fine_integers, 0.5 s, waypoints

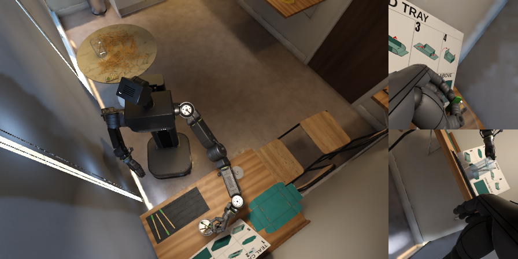R 301 -171 797, 45 4 -89, 56 77 32, 81, tips 13 -10 103, 18 89 104, 3 90 105, -11 90 102, -24 88 86. L 709 257 1024, 3 -96 -27, -100 -5 6, 0, tips 15 -32 90, 16 -43 92, 6 -37 56, -9 -35 50, -18 -34 45. Base. Camera 676 181 2205, -42 5 -91, 13 99 0
30091,-17059,79731,9113,25473,2725,8060,1256,-1037,10329,1774,8901,10426,332,8964,10527,-1054,8994,10217,-2363,8788,8574,70932,25750,102379,14713,-13336,10449,0,1481,-3224,8997,1616,-4292,9153,567,-3681,5597,-850,-3506,4955,-1817,-3395,4485,0,0,0

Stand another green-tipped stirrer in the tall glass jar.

30077,-17076,79734,9116,25470,2735,8060,1252,-1034,10329,1776,8898,10428,330,8961,10529,-1056,8989,10218,-2364,8785,8576,70802,25673,101986,14739,-13345,10432,0,1557,-3588,8816,1687,-4015,8983,565,-3682,5588,-860,-3522,4943,-1742,-3397,4572,1,-23,-1
